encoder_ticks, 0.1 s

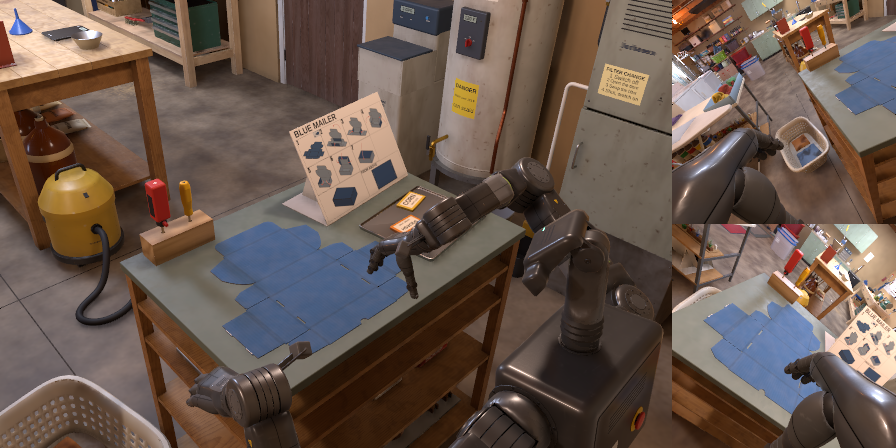R joints 125 15 -81 106 -98 98 -90, 436 27 1063, 0 0 -100, 100 0 0, 96, tips 15 -12 123, 21 106 124, 4 106 125, -13 107 122, -28 104 102. L joints 20 75 36 111 83 -96 21, 405 466 1047, 13 -16 -98, -99 -8 -11, 96, tips 15 12 123, 21 -106 124, 4 -106 125, -13 -107 122, -28 -104 102. Torso joints 192. Base. Camera -187 827 1874, 59 -59 -55, -70 -71 2
3476,2221,1121,3255,936,3166,1020,96,15,-12,123,21,106,124,4,106,125,-13,107,122,-28,104,102,2274,2897,2460,3312,2992,958,2289,96,15,12,123,21,-106,124,4,-106,125,-13,-107,122,-28,-104,102,192,0,0,2048

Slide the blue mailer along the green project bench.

3475,2222,1121,3255,936,3166,1020,96,15,-12,123,21,106,124,4,106,125,-13,107,122,-28,104,102,2371,2866,2358,3265,2956,1004,2287,96,15,12,123,21,-106,124,4,-106,125,-13,-107,122,-28,-104,102,193,0,0,2048
